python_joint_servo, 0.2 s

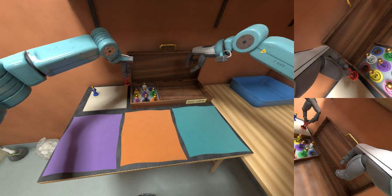R joints 102 56 -75 92 -96 52 -172, 644 -246 199, 26 15 -96, 83 48 30, 11, tips 15 28 124, 16 65 125, 7 44 74. L joints 108 23 -86 79 63 -68 50, 672 83 152, 9 -1 -100, -98 18 -9, 5, tips 16 -34 124, 21 -51 125, 4 -57 126. Torso joints 228. Base. Head -3 43. Camera 184 -4 427, 73 -4 -68, -5 -100 0
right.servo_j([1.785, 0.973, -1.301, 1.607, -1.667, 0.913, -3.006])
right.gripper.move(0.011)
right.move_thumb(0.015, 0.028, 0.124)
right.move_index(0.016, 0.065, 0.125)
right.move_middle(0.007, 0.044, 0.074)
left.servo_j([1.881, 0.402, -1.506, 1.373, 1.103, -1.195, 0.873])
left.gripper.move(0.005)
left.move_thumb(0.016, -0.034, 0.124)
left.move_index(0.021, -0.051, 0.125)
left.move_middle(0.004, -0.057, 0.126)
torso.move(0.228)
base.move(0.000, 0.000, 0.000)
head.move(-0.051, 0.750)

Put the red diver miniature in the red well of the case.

right.move_index(0.015, 0.064, 0.125)
right.move_middle(0.007, 0.044, 0.073)
left.servo_j([1.866, 0.286, -1.504, 1.245, 1.086, -1.179, 0.866])
left.gripper.move(0.000)
left.move_thumb(0.015, -0.042, 0.122)
left.move_index(0.020, -0.048, 0.124)
left.move_middle(0.004, -0.051, 0.124)
head.move(-0.051, 0.747)
